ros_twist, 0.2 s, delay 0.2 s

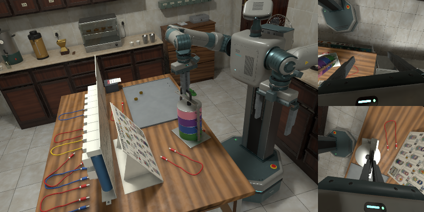R 618 63 311, 0 0 -100, 100 0 0, 11. L 506 501 306, 0 0 -100, 0 100 0, 128. Base. Camera 1219 963 915, -37 -76 -53, -86 49 -11

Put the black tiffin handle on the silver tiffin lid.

right_twist: {linear: {x: -0.042, y: -0.001, z: -0.007}, angular: {x: 0.00, y: 0.00, z: 0.00}}
right_gripper: {position: 0.000}
left_twist: {linear: {x: 0.000, y: 0.002, z: -0.001}, angular: {x: 0.00, y: 0.00, z: 0.00}}
left_gripper: {position: 0.128}
cmd_vel: {linear: {x: 0.000, y: 0.000}, angular: {z: 0.00}}
